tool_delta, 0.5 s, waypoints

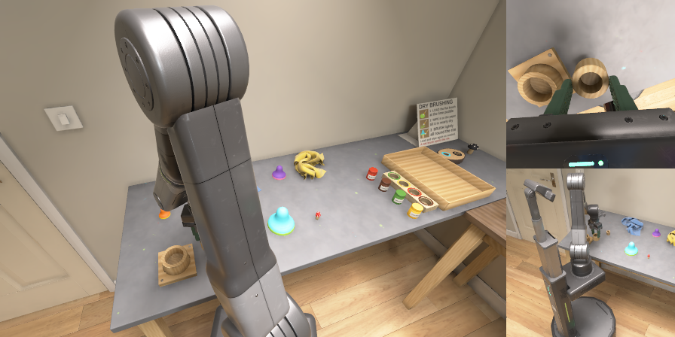R -138 600 430, 1 100 1, 100 -1 -2, 52. Base. Camera 715, 0 62 79, 100 0 0

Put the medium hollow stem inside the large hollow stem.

R467395490501499495490 B500500500
